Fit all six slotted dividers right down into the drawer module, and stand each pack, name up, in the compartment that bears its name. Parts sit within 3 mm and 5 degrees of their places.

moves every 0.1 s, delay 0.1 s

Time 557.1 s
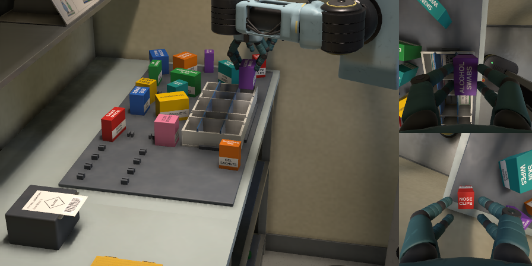C527 R548675755500600500402500482044t519470631i519530631m481531631r481469631e622608734 L534667695503599515598500479039t519527630i519472631m481473631r481528631e517606611

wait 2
L499500498
L499503498500501500500
L498511497
L497520496
L497527497
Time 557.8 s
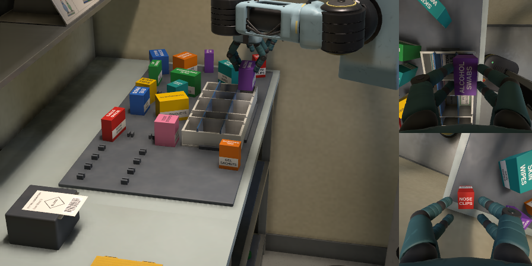C527 R548675755500600500402500482044t519470631i519530631m481531631r481469631e622608734 L533669694503599515598500478039t519527630i519472631m481473631r481528631e517606611

L499530498
L500528499
L501524499500500500500
L501517499
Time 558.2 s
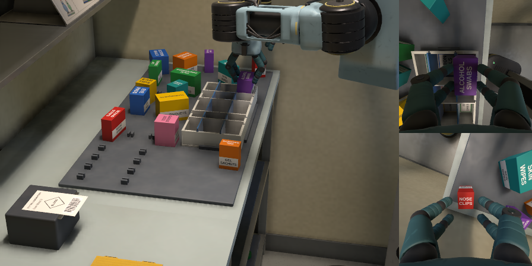C527 R548675755500600500402500482044t519470631i519530631m481531631r481469631e622608734 L533678694503599515598500478039t519527630i519472631m481473631r481528631e517610611

L501512499
hold
L500503498
hold
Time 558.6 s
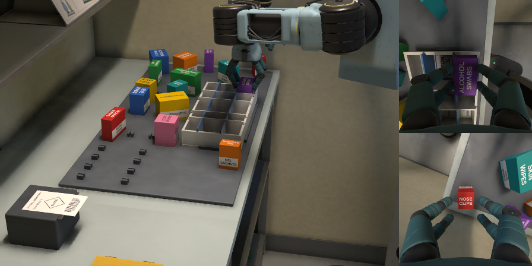C527 R548675755500600500402500482044t519470631i519530631m481531631r481469631e622608734 L533682694503599515598500478039t519527630i519472631m481473631r481528631e518613611

hold
hold
R500507497 Lt500498500i500504499m500504499r500495499
R500515495 L500497499t500499500i500501500m500501500r500498500
R500521495 L500491499t500501500i500499500m500499500r500501500
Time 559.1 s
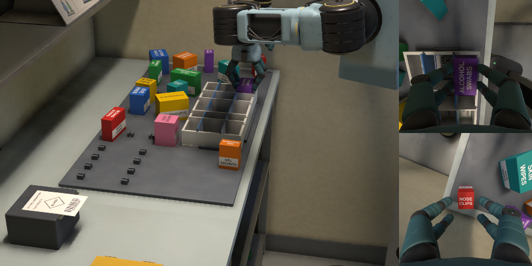C527 R548675755500600500402500482044t519470631i519530631m481531631r481469631e622608734 L533682694503599515598500478039t519527630i519472631m481473631r481528631e518613611

R500522496 L500485498t500503500i500497500m500497500r500503500
R500518498 L497478495500499500500t500504500i500496500m500496500r500504500
R500514498 L492475490499497500500i500497500m500497500
L479478479498494500500
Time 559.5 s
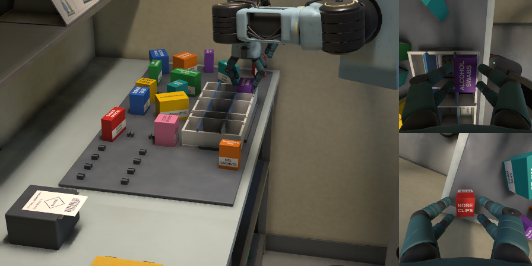C527 R548681754500600500402500482044t519470631i519530631m481531631r481469631e621610734 L533679694503599515598500479044t519530631i519470631m481470631r481530631e517611611

L466485468498490500500m500498500
L453491456497487500500i500499500r500501500e474490461
L444494448496485500500t500501500m500499500e473489454
L439495443496483500500
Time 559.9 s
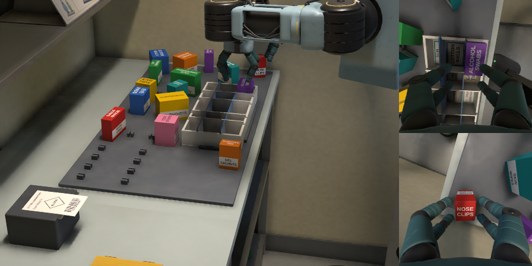C527 R548684754500600500402500482044t519470631i519530631m481531631r481469631e621611734 L525673686502599514599500487047t519532631i519468631m481468631r481532631e512608603

R501499499 L437495442495482500500
L437495441495482500500
L436495441495482500500
L436495440495482500500
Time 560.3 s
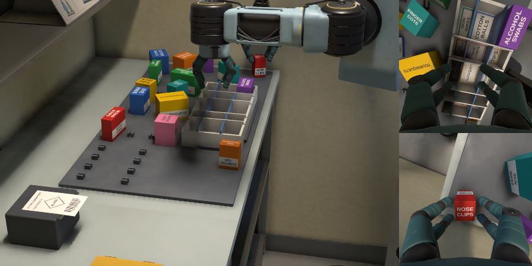C527 R548684754500600500402500482044t519470631i519530631m481531631r481469631e621612734 L506672669500600510600500505048t519532631i519468631m481468631r481532631e504605588

L436495440495482500500
L436495440495482500500
L436495441495482500500
L439496443496483500500
